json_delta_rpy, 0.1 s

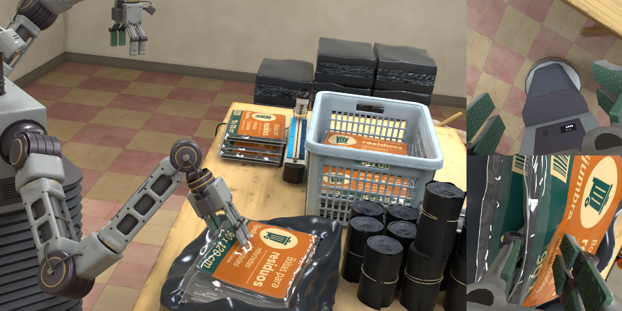R 326 -757 948, 34 -48 -81, 47 -67 58, 35. L 428 -35 1224, 0 0 -100, 0 -100 0, 112. Camera -542 -1803 1713, 58 72 -38, 80 -60 8

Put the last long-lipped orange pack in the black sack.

{"right": {"position": {"x": -4.0, "y": 5.9, "z": 9.1}}, "left": {"position": {"x": 0.1, "y": -0.4, "z": 0.0}}}
